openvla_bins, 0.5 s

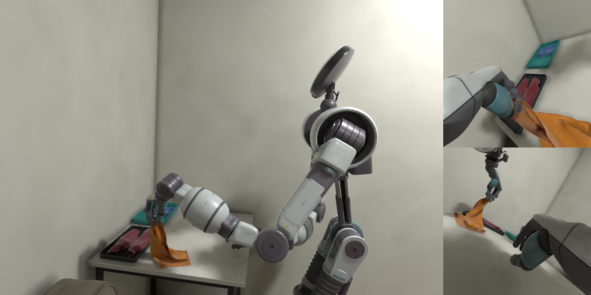R 52 453 1438, -69 60 41, -58 -79 20, 20, tips 21 38 154, 30 78 155, 6 78 154. L -297 325 1335, -16 95 27, 64 31 -71, 0, tips 22 -50 152, 30 -68 154, 6 -66 153. Base. Camera 704, 6 -99 -14

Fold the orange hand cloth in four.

128 128 128 128 128 128 42 128 128 128 128 128 128 128 128 128 116 138 131 128 128 127 0 128 128 128 128 128 128 128 128 128 128 128 128
